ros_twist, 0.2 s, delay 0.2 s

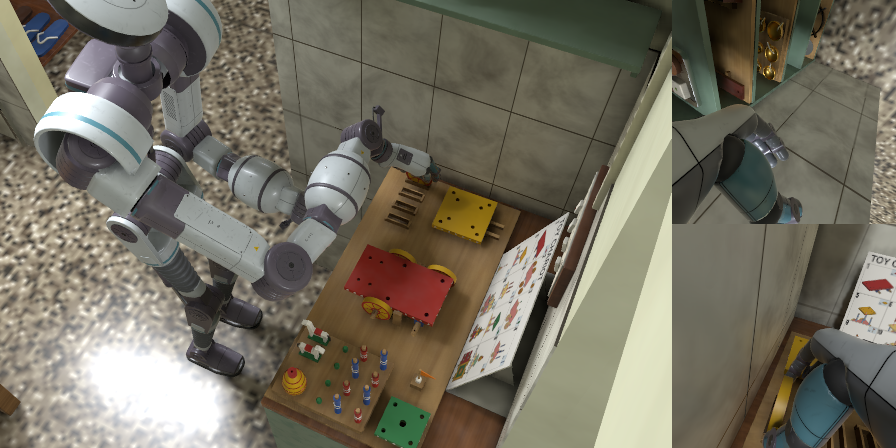R 622 284 909, 13 32 -94, 99 -14 9, 48, tips 21 11 153, 21 104 155, 9 54 86. L 332 275 711, -44 83 -34, -71 -9 70, 56, tips 22 -19 153, 30 -96 155, 6 -96 154. Base. Camera 834 -949 2585, -19 50 -84, 95 31 -3

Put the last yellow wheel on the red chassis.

right_twist: {linear: {x: 0.025, y: -0.117, z: 0.137}, angular: {x: 0.04, y: 0.20, z: 0.00}}
right_gripper: {position: 0.033}
right_thumb: {thumb_x: 0.000, thumb_y: 0.000, thumb_z: 0.000}
right_index: {index_x: 0.000, index_y: 0.000, index_z: 0.000}
right_middle: {middle_x: 0.000, middle_y: 0.000, middle_z: -0.016}
left_twist: {linear: {x: 0.000, y: 0.000, z: 0.000}, angular: {x: 0.00, y: 0.00, z: 0.00}}
left_gripper: {position: 0.056}
left_thumb: {thumb_x: 0.000, thumb_y: 0.000, thumb_z: 0.000}
left_index: {index_x: 0.000, index_y: 0.000, index_z: 0.000}
left_middle: {middle_x: 0.000, middle_y: 0.000, middle_z: 0.000}
cmd_vel: {linear: {x: 0.000, y: 0.000}, angular: {z: 0.00}}
